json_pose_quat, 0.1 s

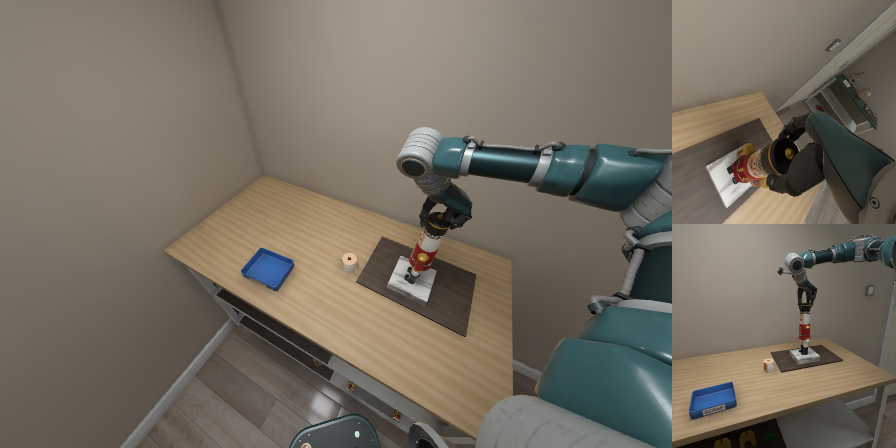R 461 -365 305, 0 1 -100, -24 -97 0, 55, tips 16 10 124, 24 80 125, 6 79 125, -11 43 56, -22 41 51. Base. Camera 133 -23 713, 67 -15 -72, -22 -97 0
{"arm": {"position": [0.461, -0.365, 0.305], "rotation": [0.003, -0.993, 0.119, 0.002], "gripper": 0.055, "thumb": [0.016, 0.010, 0.124], "index": [0.024, 0.080, 0.125], "middle": [0.006, 0.079, 0.125], "ring": [-0.011, 0.043, 0.056], "little": [-0.022, 0.041, 0.051]}, "base": [0.000, 0.000, 0.000]}

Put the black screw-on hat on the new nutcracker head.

{"arm": {"position": [0.460, -0.365, 0.305], "rotation": [0.002, -0.997, -0.077, -0.002], "gripper": 0.066, "thumb": [0.015, 0.005, 0.124], "index": [0.024, 0.086, 0.125], "middle": [0.006, 0.087, 0.125], "ring": [-0.010, 0.041, 0.060], "little": [-0.021, 0.039, 0.055]}}
